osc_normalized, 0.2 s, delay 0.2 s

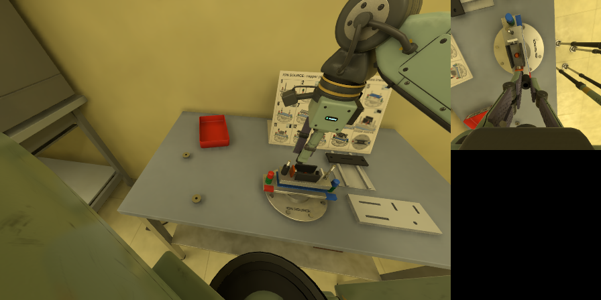R 545 27 1062, -1 1 -100, -97 -23 1, 15. Base. Head 33 45. Camera 224 44 1329, 59 39 -71, 55 -84 0

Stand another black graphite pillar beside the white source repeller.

[0.123, -0.186, -0.036, -0.001, 0.003, -0.012, 0.82, 0.000, 0.000, 0.000, 0.000, 0.000]
